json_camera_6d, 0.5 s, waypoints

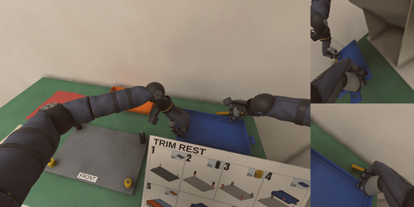R 362 67 674, 0 71 71, 23 -69 69, 0, tips 15 38 124, 20 51 124, 4 51 125, -13 51 122, -28 49 109. L 97 125 614, 0 70 71, -97 -16 16, 0, tips 15 -38 124, 24 -50 126, 4 -52 125, -13 -51 121, -28 -49 109. Base. Head 3 45. Camera 616, 0 -71 -71
{"right": {"position": [0.362, 0.067, 0.674], "rotation": [-0.973, -0.166, 0.163, 0.233, -0.688, 0.688], "gripper": 0.000, "thumb": [0.015, 0.038, 0.124], "index": [0.020, 0.051, 0.124], "middle": [0.004, 0.051, 0.125], "ring": [-0.013, 0.051, 0.122], "little": [-0.028, 0.049, 0.109]}, "left": {"position": [0.097, 0.125, 0.614], "rotation": [-0.229, 0.692, -0.685, -0.974, -0.160, 0.163], "gripper": 0.000, "thumb": [0.015, -0.038, 0.124], "index": [0.024, -0.050, 0.126], "middle": [0.004, -0.052, 0.125], "ring": [-0.013, -0.051, 0.121], "little": [-0.028, -0.049, 0.109]}, "base": [0.000, 0.000, 0.000], "head": [0.053, 0.785]}

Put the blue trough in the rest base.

{"right": {"position": [0.327, 0.029, 0.647], "rotation": [-0.972, -0.165, 0.168, 0.235, -0.685, 0.689], "gripper": 0.000, "thumb": [0.017, 0.057, 0.116], "index": [0.020, 0.043, 0.121], "middle": [0.005, 0.044, 0.122], "ring": [-0.012, 0.048, 0.120], "little": [-0.028, 0.049, 0.109]}, "left": {"position": [0.062, 0.088, 0.588], "rotation": [-0.226, 0.682, -0.695, -0.974, -0.162, 0.157], "gripper": 0.000, "thumb": [0.017, -0.059, 0.116], "index": [0.019, -0.037, 0.121], "middle": [0.004, -0.048, 0.123], "ring": [-0.012, -0.048, 0.120], "little": [-0.028, -0.049, 0.109]}, "base": [0.000, 0.000, 0.000], "head": [0.053, 0.784]}
